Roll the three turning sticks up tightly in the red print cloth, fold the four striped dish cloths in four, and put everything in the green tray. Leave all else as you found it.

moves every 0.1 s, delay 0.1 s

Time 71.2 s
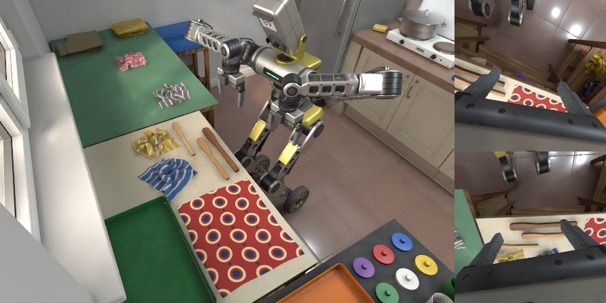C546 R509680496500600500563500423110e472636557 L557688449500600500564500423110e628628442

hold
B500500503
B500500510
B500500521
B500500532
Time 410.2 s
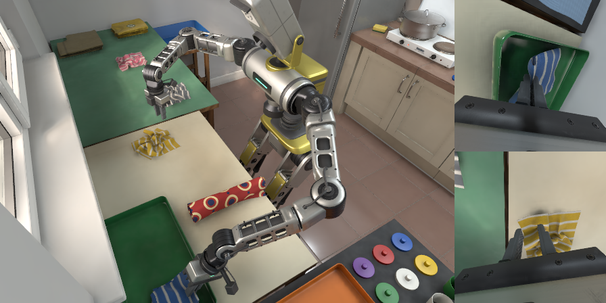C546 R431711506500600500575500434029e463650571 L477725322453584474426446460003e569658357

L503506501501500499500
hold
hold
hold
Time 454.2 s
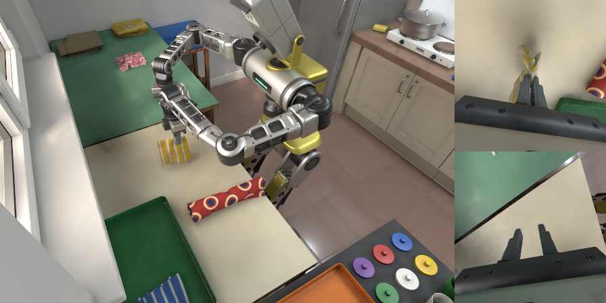C546 R440707514500600500599500515031e469649580 L456698452498600499541500409004e507657402

L497475478498508502500e504476484
L497480477498509502500e506477483
L497485474497512502500e507480483
Re500496501 L496489471495515503500
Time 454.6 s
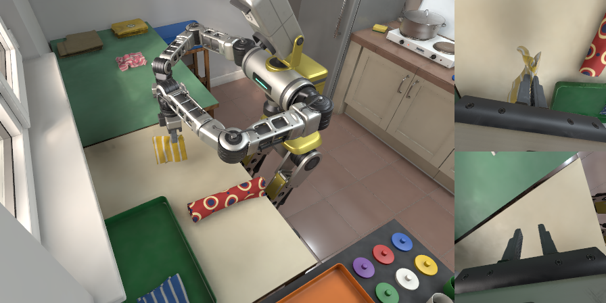C546 R440707514500600500599500515031e469649580 L455689442495600496528498404004e509647396

L496492466494517504500
L496492462494518504500
L497495459494518503500
L495494457494517503500
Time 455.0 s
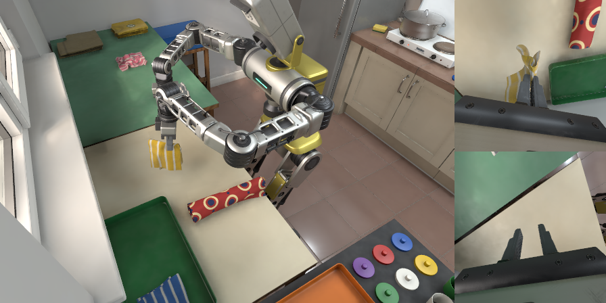C546 R440707514500600500599500515031e469648580 L453686427488599490502490401004e514644387

L495495456495517504500
L495496455495518504500
L494497455494518503500
L493497456493517503500
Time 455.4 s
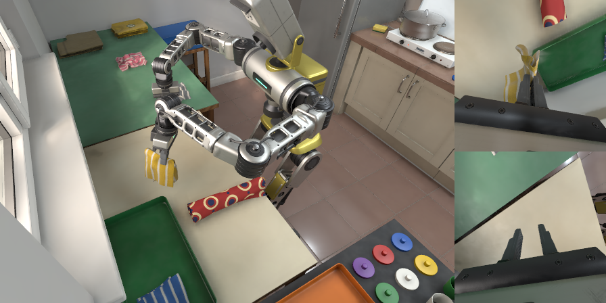C546 R440707514500600500599500515031e469648580 L451684407479597486478482404004e522644377

L492498458493516504500
L492500459493516504500
L491501459492515503500
L490502458491514502500
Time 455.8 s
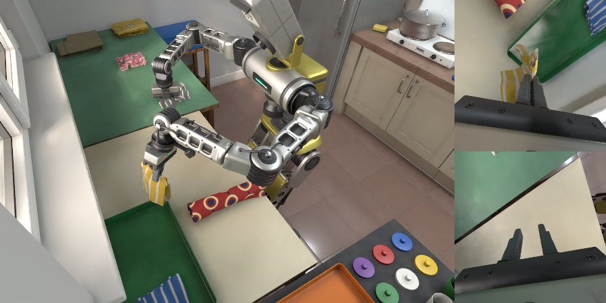C546 R440707514500600500599500515031e469648580 L447683390470594482458470414004e529644372

L489502457491513502500
L488503457491513503500
L487504458491513503500
L487505459491513503500
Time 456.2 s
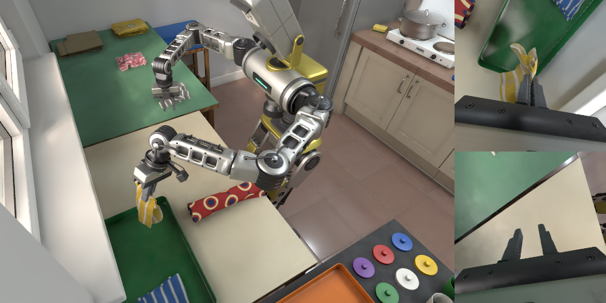C546 R440707514500600500599500515031e469648580 L442685371463590476444458429004e532645369

L487505461491513503500
L487505464491513503500
L488506469491513503500
L488506473491513503500
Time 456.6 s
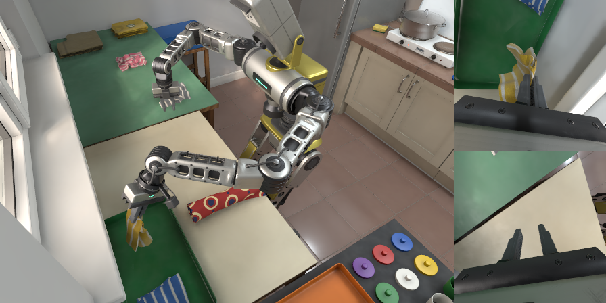C546 R440707514500600500599500515031e469648580 L436687356455585473434448447004e533647368

L488508476493509503500
L488512480495506502500
L488517483496504502500
L489518484497502502500
